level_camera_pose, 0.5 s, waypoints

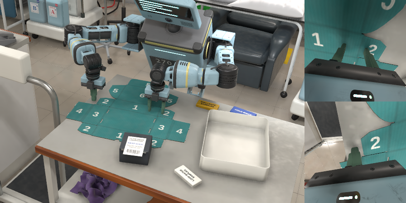R -242 1099 1685, 0 100 0, 96 -1 -28, 0. L 70 1099 1601, 0 100 -1, 96 -1 -28, 55. Base. Camera 1114, 3 55 84, 100 -5 0
R439775671500600500596499472000 L517775650500600499596499472055 B500500500

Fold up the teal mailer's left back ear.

R441777671501600499596499472000 L517778650500600499596500472055
